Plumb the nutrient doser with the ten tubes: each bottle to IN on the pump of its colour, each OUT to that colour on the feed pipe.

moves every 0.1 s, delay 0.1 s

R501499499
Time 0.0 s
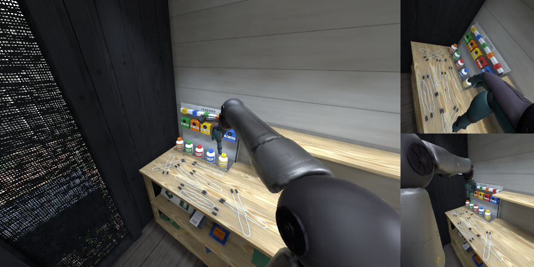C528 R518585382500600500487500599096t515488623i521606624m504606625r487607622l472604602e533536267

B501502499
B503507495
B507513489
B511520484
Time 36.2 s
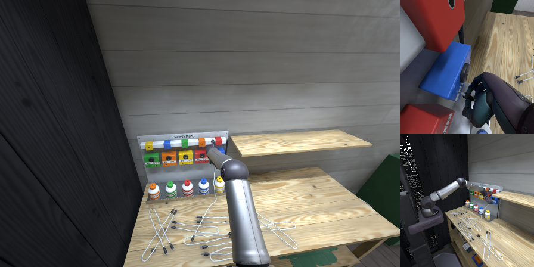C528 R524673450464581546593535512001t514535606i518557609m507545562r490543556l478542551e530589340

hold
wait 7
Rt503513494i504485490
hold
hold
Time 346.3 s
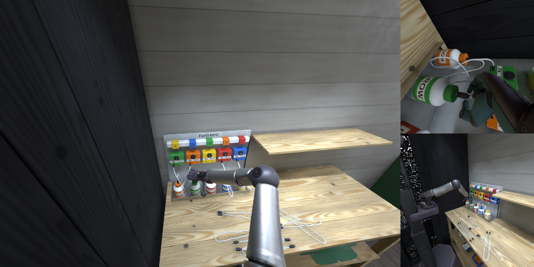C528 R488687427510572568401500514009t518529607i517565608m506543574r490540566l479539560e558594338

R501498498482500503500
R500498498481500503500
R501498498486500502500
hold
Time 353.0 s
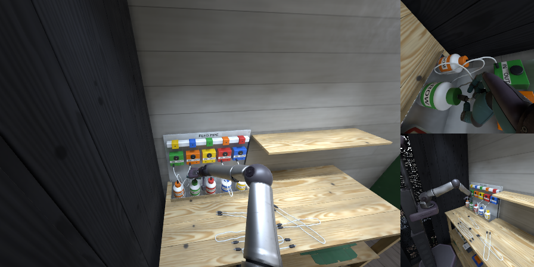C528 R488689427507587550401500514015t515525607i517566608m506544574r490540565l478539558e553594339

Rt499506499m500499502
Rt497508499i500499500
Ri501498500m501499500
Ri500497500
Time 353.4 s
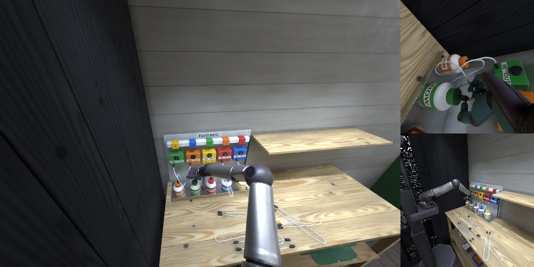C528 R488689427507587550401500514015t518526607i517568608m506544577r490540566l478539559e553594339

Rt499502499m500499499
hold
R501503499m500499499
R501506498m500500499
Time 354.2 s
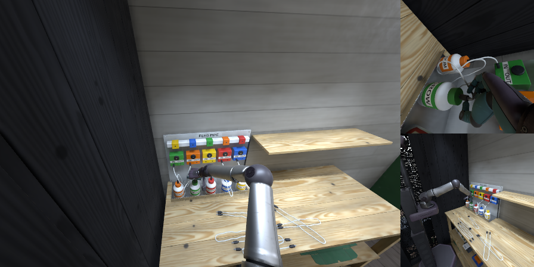C528 R488690427507587550401500514011t517527606i518562608m506544574r490540566l478539559e553595339

Ri500495500
Ri500495500
Ri500495500
Ri501495499
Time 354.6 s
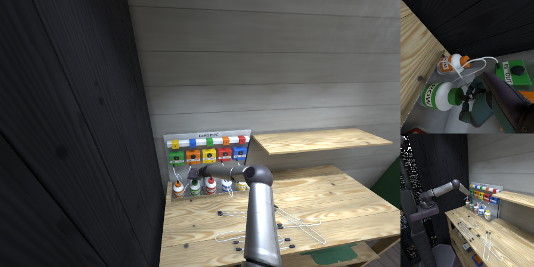C528 R488690427507586550401500514009t517526606i518557608m506544574r490540566l478539559e553595339

Ri501495499
Ri501495499
Rt501505499i501496498
Rt501514495i502488492m500500498r500500497l501500498
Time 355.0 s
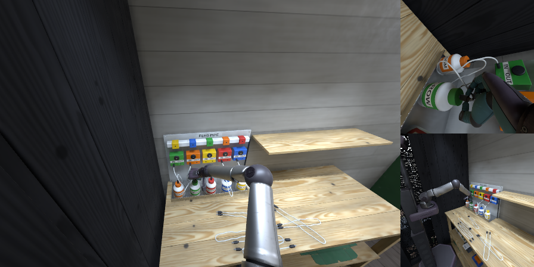C528 R488690427507586550401500514007t517526606i519553609m506543573r490540566l478539559e553595339

Rt502522490i504482485m500500497
Rt503523488i505478483r500500497l501501497
Rm500500497r500500497
Rt503520488i505478483m500500497r500500497l501500498
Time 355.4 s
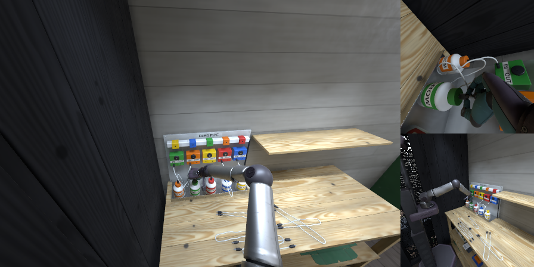C528 R488690427507586550401500514000t517538604i520548606m506544570r490540563l479540557e553595339

Rt503517491i504482486m500500497r500500497l500500498
Rt504517490m500500497r500500497l500500498
Rt504517489i505481484m500500497l500500498
Rt504518488m500500497r500501497l500501498
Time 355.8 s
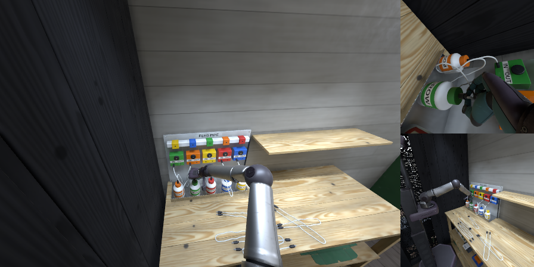C528 R488690427507587550401500514000t516538605i520548607m506544566r490540560l479540554e553595339

Rt504519488m500501498l500501498
Rm500501498r500501498l500501498
Rr500501499
Rt504519487r500501499l500501499
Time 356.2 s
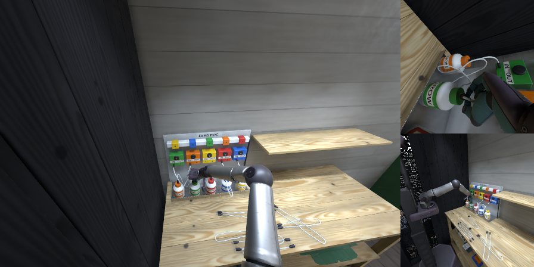C528 R488691427507587550401500514000t516539605i520547607m506545563r490541557l478541552e553595339

Rr500501499
Rr499501499
Rr499501499
hold
Rr500501500
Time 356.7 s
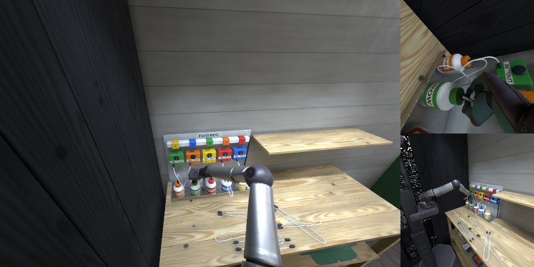C528 R488691427507587550401500514000t516539605i520547607m506545562r490542556l478542551e553595339

Rr500501500
hold
hold
hold
hold
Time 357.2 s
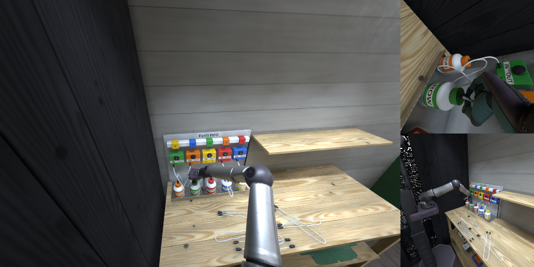C528 R488691427507587550401500514000t516539605i520547607m506545562r490543556l478542551e553595339

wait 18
R500498499
R500496499
Re495496500
R501496499
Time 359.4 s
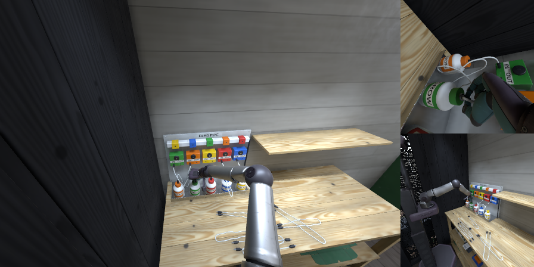C528 R488691426507587550401500514000t516539605i520547607m506545562r490543556l478542551e553595339

R501498499
hold
hold
hold
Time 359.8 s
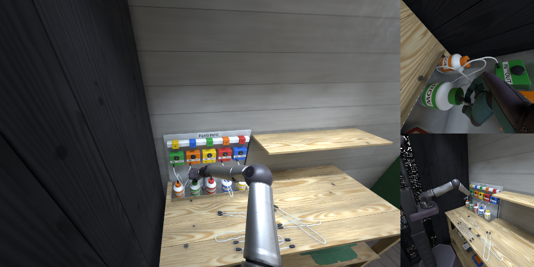C528 R488690426507587550401500514000t516539605i520547607m506545562r490543556l478542551e553594339

hold
hold
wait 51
R502491489498499500500
R503483479496497500500
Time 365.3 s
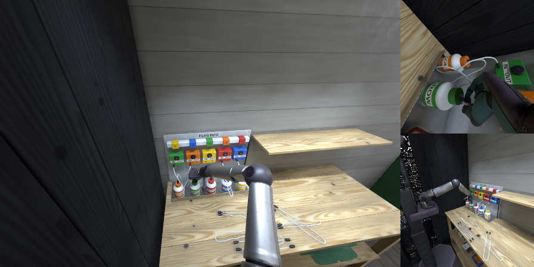C528 R488690427507586550401500514000t516539605i520547607m506545562r490543556l478542551e553594339

R505480470495496500500
R505484465495496500500t504517489i504483485
R505491462495496500500t504515491i504485487
R504496461494496500500t504517489i504483485
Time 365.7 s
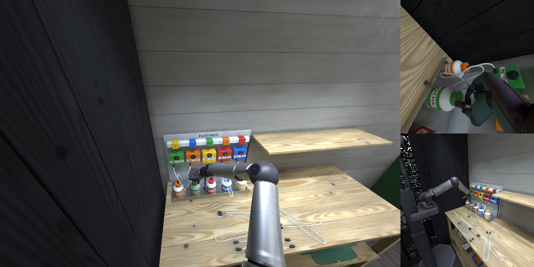C528 R489685418505589546401501510000t516539605i520547607m506545562r490543556l478542551e556587335

R503502460494496500500t504519487i505482483
R501506461494496500500t504516491i504484487r500500499l500500499
R499510461494496500500t504515491i504485487
R497513463494496500500t504517489i504483485
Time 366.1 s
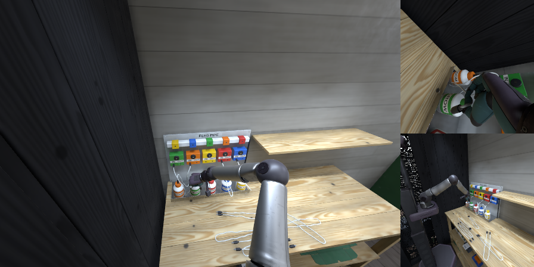C528 R490685405504591540400501506000t516539605i520547607m506545562r490543556l478542551e560582331

R495517464494496501500t504519487i505482483l501500500
R494519465495496501500
R494520466495496500500
R494521467495496500500
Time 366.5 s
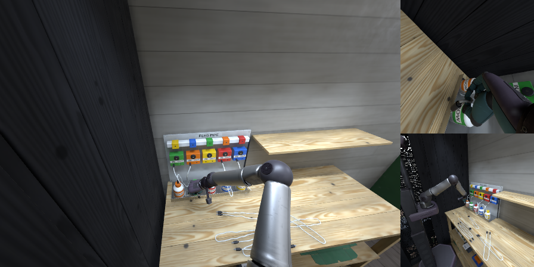C528 R488691393501594534400501501000t516539605i520547607m506545562r490543555l478542550e562583331

R494523469494496500500
R494526470494496500500
R494528472494496500500
R495529474495496500500
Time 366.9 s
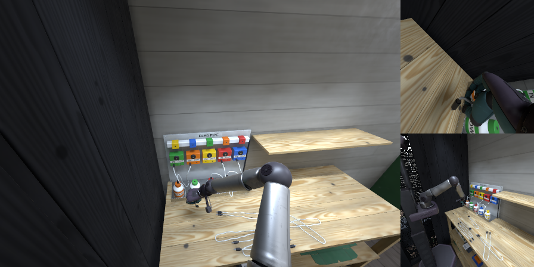C528 R486698383500596528400501496000t516539605i520547607m506545562r490543555l478542550e563586332

R495531477495496500500
R496533479495496500500
R496534482494496500500
R497533484495496500500
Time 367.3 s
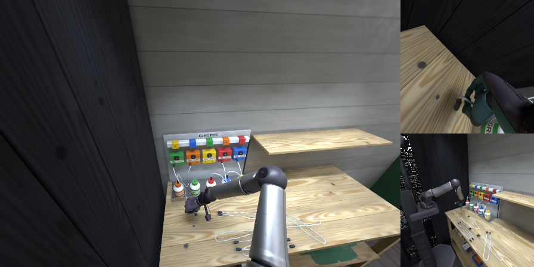C528 R484709374499597523400501492000t516539605i520547607m506545562r490543555l478542550e563593336

R498524489496497500500
hold
hold
hold
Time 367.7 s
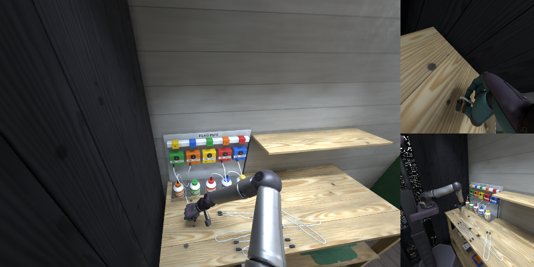C528 R483718370498598517401500488000t516539605i520547607m506545562r490543555l478542550e562601338

hold
hold
hold
hold
hold
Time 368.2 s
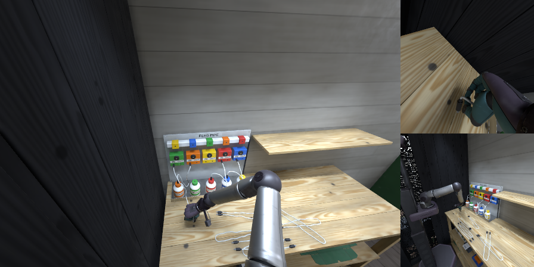C528 R483718370498598517401500488000t516539605i520547607m506545562r490543555l478542550e562601338

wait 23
R500506498
R500513497
R500519497
R501521497
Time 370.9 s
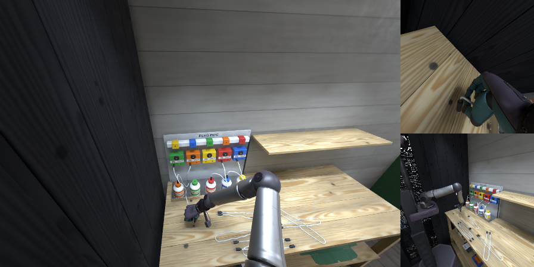C528 R483721370498598517401500488000t516539605i520547607m506545562r490543555l478542550e562602339

R501521497
R501519497t504519488i505482484r500500501
R500513497t502510495i502492492m500500502r500499502l500499501
R500507498t500493502i498514500m500498506r500498506l501499503
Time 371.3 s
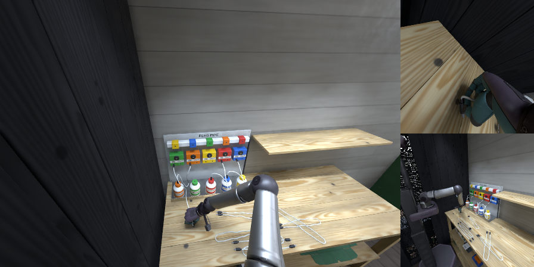C528 R484728369498599517401500488000t516539605i520547607m506545562r490543556l478542550e562609340

Rt499478504i496530502m500497508r500498509l501498506
Rt499474504i496530502m500499509
Rt499476501m500500507
Rt500482499m500501505r500500502l500500502
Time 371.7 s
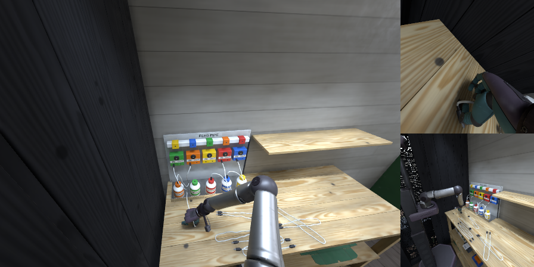C528 R483729369498598517401500488024t515520608i516575609m506543571r490540564l479540556e562610340

Rm500500502l500500502
Rt500498499r500500501
Rt500504499l500500502
Rt501506499
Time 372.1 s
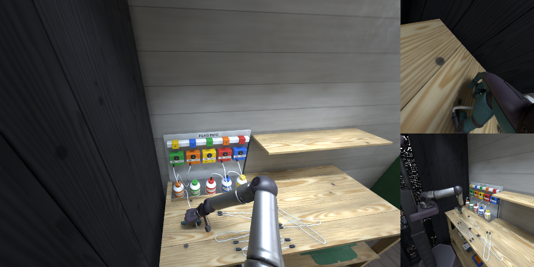C528 R484729369498598517401500488038t515509608i516579609m506543575r490540566l479540558e562610340

Rt501504500l500499501
Rt500502500
hold
Rt500501500
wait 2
R498495498t500496508i500506511
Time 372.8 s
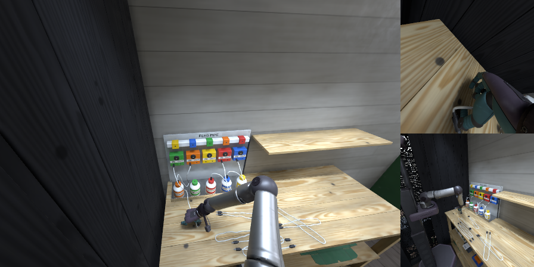C528 R483729369498598517401500488032t516514608i516579609m506543575r490540566l478539559e562610340

R495491498i499506509
R492488498t500490513i500515514
R491488498t500491509i500505506
R493489498t502485507i500512505
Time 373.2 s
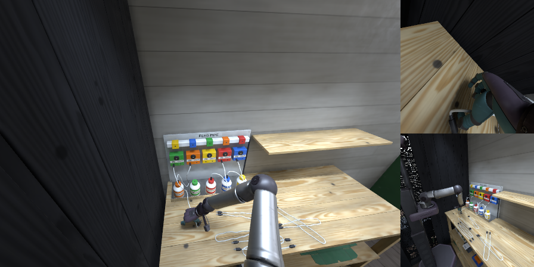C528 R481726369498598517401500488048t516505621i515593624m506543575r490540566l478539559e561608340

R495490498t500484502i500512500
R498493499t500487500
R500495500t498492499
R502492500
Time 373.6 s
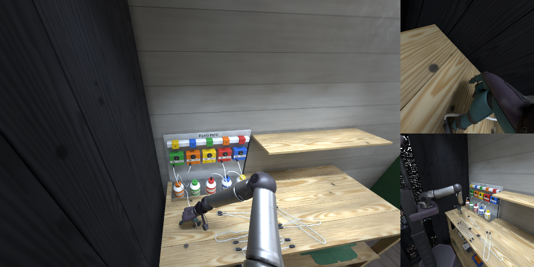C528 R480724368498598517401500488069t516490623i515605624m506543575r490540566l478539559e560606340

R504488500e501489497
R504489499e502490497
Re501493498
hold
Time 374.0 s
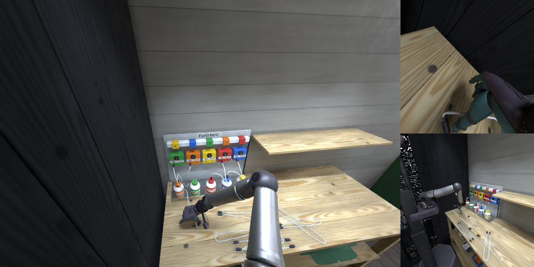C528 R481721369498598517401500488071t515488623i515605624m506543575r490540566l478539559e560603340

hold
hold
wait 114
R497505505
R494512510
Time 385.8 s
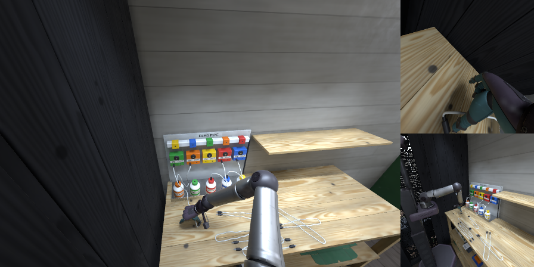C528 R481720369498598517401500488071t515488623i515605624m506543575r490540566l478539559e560602339

R494517510
R497518506
R500513493
R502507482
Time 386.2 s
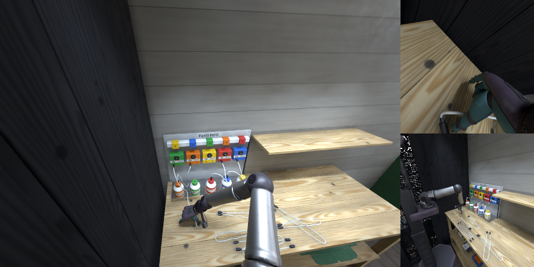C528 R479726371498599517401500488071t515488623i515605624m506543575r490540566l478539559e558607341

R502503471
R502501466
R502500464
R502499465
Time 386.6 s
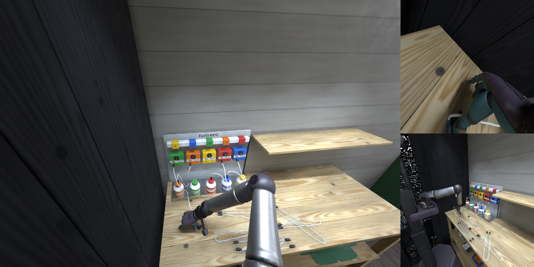C528 R480727363498598517401500488071t515488623i515605624m506543575r490540566l478539559e560608341

R502499466
R502499469
R501499478
hold
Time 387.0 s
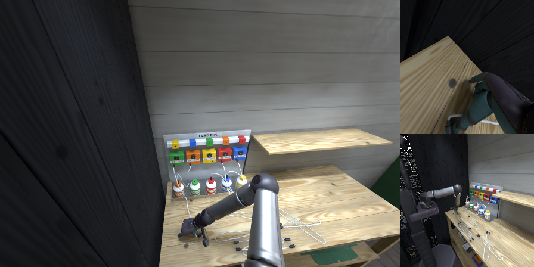C528 R480727352498598517401500488071t515488623i515605624m506543575r490540566l478539559e562607340

hold
hold
R501500499
hold
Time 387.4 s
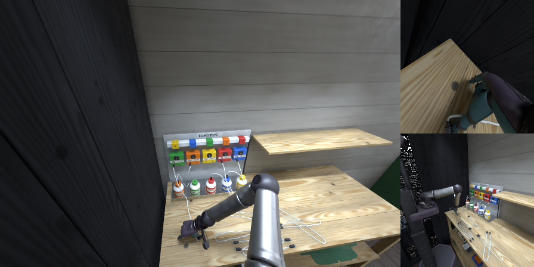C528 R480727350498598517401500488071t515488623i515605624m506543575r490540566l478539559e562607340

hold
hold
hold
hold
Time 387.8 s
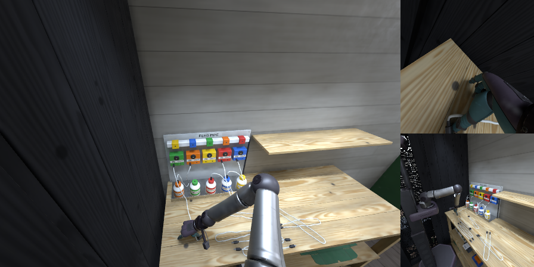C528 R480727350498598517401500488071t515488623i515605624m506543575r490540566l478539559e563607340

hold
hold
hold
hold
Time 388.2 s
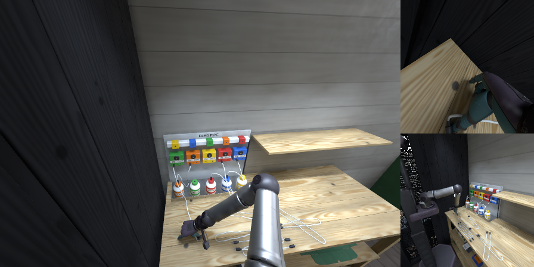C528 R480727350498598517401500488071t515488623i515605624m506543575r490540566l478539559e563607340

hold
hold
hold
R502500491
